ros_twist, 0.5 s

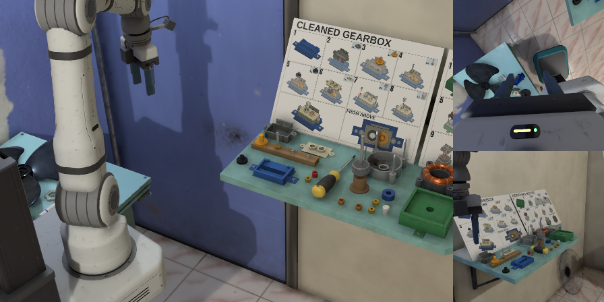R 417 216 217, -1 0 -100, -23 -97 0, 62. Camera -559 -1036 1108, 58 58 -58, 68 -73 -5

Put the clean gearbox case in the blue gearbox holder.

twist: {linear: {x: 0.167, y: -0.140, z: -0.078}, angular: {x: 0.01, y: -0.01, z: -0.70}}
gripper: {position: 0.062}
